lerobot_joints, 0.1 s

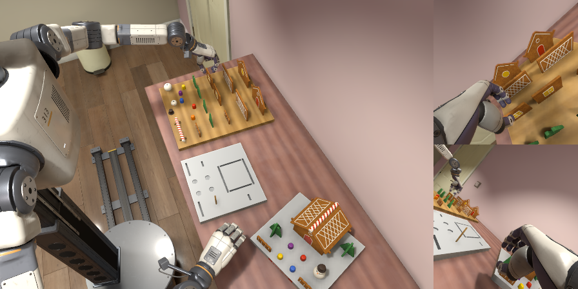R joints -3 51 -26 95 -27 25 66, 489 -227 111, 46 49 -74, 52 53 67, 30, tips 15 24 124, 21 69 126, 4 69 125, -12 70 122, -27 72 109. L joints 10 59 -18 82 53 -44 12, 542 514 97, 1 0 -100, -99 -10 -1, 23, tips 15 -28 125, 24 -66 126, 7 -66 125, -10 -40 66, -22 -39 59. Torso joints 890. Base. Camera 463 -589 1070, 4 59 -81, 98 -16 -7
{"right_j1.pos": -3.4, "right_j2.pos": 50.7, "right_j3.pos": -26.3, "right_j4.pos": 94.7, "right_j5.pos": -27.1, "right_j6.pos": 25.3, "right_j7.pos": 66.3, "right_grip.pos": 31, "right_thumb_x.pos": 15.0, "right_thumb_y.pos": 24.1, "right_thumb_z.pos": 124.1, "right_index_x.pos": 21.0, "right_index_y.pos": 69.4, "right_index_z.pos": 125.5, "right_middle_x.pos": 4.1, "right_middle_y.pos": 68.9, "right_middle_z.pos": 125.4, "right_ring_x.pos": -12.4, "right_ring_y.pos": 69.7, "right_ring_z.pos": 121.7, "right_little_x.pos": -27.5, "right_little_y.pos": 72.0, "right_little_z.pos": 109.2, "left_j1.pos": 10.0, "left_j2.pos": 58.6, "left_j3.pos": -17.8, "left_j4.pos": 81.8, "left_j5.pos": 52.8, "left_j6.pos": -43.7, "left_j7.pos": 11.5, "left_grip.pos": 24, "left_thumb_x.pos": 15.1, "left_thumb_y.pos": -28.1, "left_thumb_z.pos": 124.5, "left_index_x.pos": 23.9, "left_index_y.pos": -65.8, "left_index_z.pos": 125.5, "left_middle_x.pos": 6.5, "left_middle_y.pos": -65.9, "left_middle_z.pos": 125.5, "left_ring_x.pos": -9.7, "left_ring_y.pos": -40.0, "left_ring_z.pos": 66.4, "left_little_x.pos": -21.6, "left_little_y.pos": -38.8, "left_little_z.pos": 59.4, "t1.pos": 889.9, "forward.pos": 0.0, "left.pos": 0.0, "turn_left.pos": 0.0}

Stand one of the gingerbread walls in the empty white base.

{"right_j1.pos": -3.3, "right_j2.pos": 50.9, "right_j3.pos": -26.4, "right_j4.pos": 94.9, "right_j5.pos": -27.1, "right_j6.pos": 25.1, "right_j7.pos": 66.5, "right_grip.pos": 31, "right_thumb_x.pos": 15.1, "right_thumb_y.pos": 23.6, "right_thumb_z.pos": 124.5, "right_index_x.pos": 21.0, "right_index_y.pos": 68.8, "right_index_z.pos": 125.7, "right_middle_x.pos": 4.1, "right_middle_y.pos": 68.9, "right_middle_z.pos": 125.4, "right_ring_x.pos": -12.5, "right_ring_y.pos": 70.2, "right_ring_z.pos": 121.8, "right_little_x.pos": -27.4, "right_little_y.pos": 72.2, "right_little_z.pos": 109.2, "left_j1.pos": 10.1, "left_j2.pos": 58.2, "left_j3.pos": -18.0, "left_j4.pos": 81.2, "left_j5.pos": 52.7, "left_j6.pos": -43.4, "left_j7.pos": 11.2, "left_grip.pos": 24, "left_thumb_x.pos": 15.0, "left_thumb_y.pos": -28.4, "left_thumb_z.pos": 124.5, "left_index_x.pos": 23.9, "left_index_y.pos": -65.0, "left_index_z.pos": 125.5, "left_middle_x.pos": 6.8, "left_middle_y.pos": -66.3, "left_middle_z.pos": 125.5, "left_ring_x.pos": -9.9, "left_ring_y.pos": -40.2, "left_ring_z.pos": 66.3, "left_little_x.pos": -21.5, "left_little_y.pos": -38.8, "left_little_z.pos": 59.3, "t1.pos": 889.8, "forward.pos": 0.1, "left.pos": -0.2, "turn_left.pos": 0.0}
